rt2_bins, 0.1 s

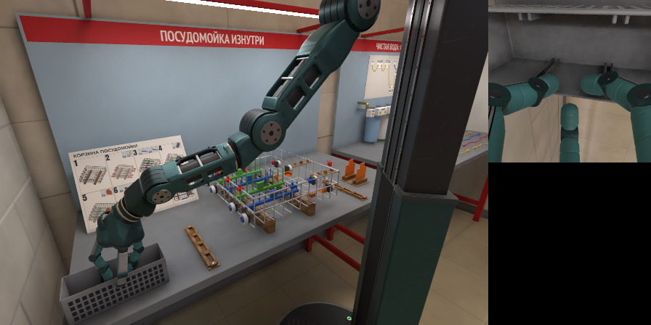R 563 346 84, 16 17 -97, -94 -28 -21, 26, tips 0 -21 153, 19 11 152, -18 11 152. Base. Camera 161 680 505, 25 -91 -34, -97 -25 -4

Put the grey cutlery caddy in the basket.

0 128 128 125 128 128 128 210 128 128 128 128 128 128 128 128 128 128 128 128
